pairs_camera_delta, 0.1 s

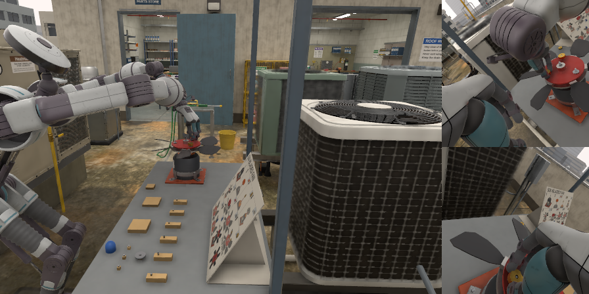R -154 -57 1535, -1 94 33, 58 27 -77, 14, tips 19 42 152, 35 75 154, 8 77 154. L -296 -236 1697, -1 95 31, -93 -12 34, 27, tips 21 -35 153, 34 -81 155, 9 -82 155. Base. Camera 637, 2 -95 -31

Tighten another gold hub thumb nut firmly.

R: position x=-2 y=-1 z=+0 rotation rx=-1.4 ry=+20.3 rz=+7.1 grip=-13 thumb thumb_x=+8 thumb_y=+25 thumb_z=-9 index index_x=-3 index_y=-12 index_z=-5 middle middle_x=+0 middle_y=-13 middle_z=-6 | L: position x=+0 y=+0 z=+0 rotation rx=-0.1 ry=+0.0 rz=+0.0 grip=-1 thumb thumb_x=+0 thumb_y=+0 thumb_z=+0 index index_x=+0 index_y=+0 index_z=+0 middle middle_x=+0 middle_y=+0 middle_z=+0 | base forward=+0 left=+0 turn_left=+0.0
